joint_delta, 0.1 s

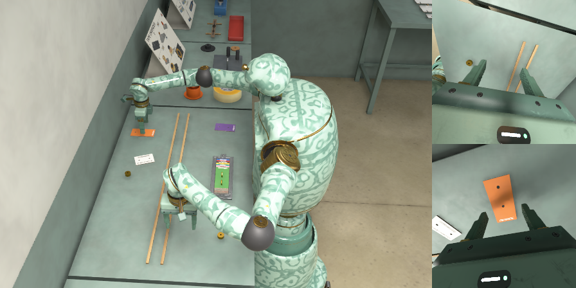R joints 93 28 -86 47 -128 102 -13, 656 -303 43, 0 -1 -100, 0 -100 1, 73. L joints 129 79 -111 122 136 -114 -10, 400 369 162, 0 0 -100, 100 0 0, 73. Torso joints 262. Base. Camera 246 1274 1251, 4 -77 -64, -100 -6 1

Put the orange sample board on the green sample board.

R497498501496500496500500 B500500500
